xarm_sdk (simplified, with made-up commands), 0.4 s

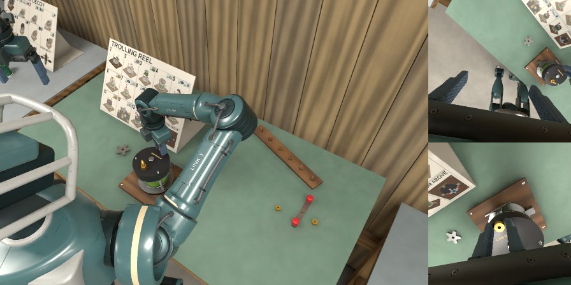R 441 -130 145, 1 0 -100, -73 -68 -1, 23. L 438 208 415, -1 0 -100, 0 -100 0, 110. Base. Camera -223 -403 990, 64 9 -77, 11 -99 -3
right.set_servo_cartesian([440.5, -129.8, 144.6, -179.5, -0.7, -46.9])
right.set_gripper_position(178)
left.set_servo_cartesian([438.1, 208.2, 414.8, 179.8, 0.3, 0.1])
left.set_gripper_position(850)
base.move(0.0, 0.0, 0.0)

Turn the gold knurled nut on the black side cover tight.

right.set_servo_cartesian([440.7, -129.9, 144.6, -179.4, -0.7, -45.9])
right.set_gripper_position(217)
left.set_servo_cartesian([438.0, 208.3, 415.0, 179.8, 0.3, 0.1])
base.move(0.1, 0.0, 0.0)
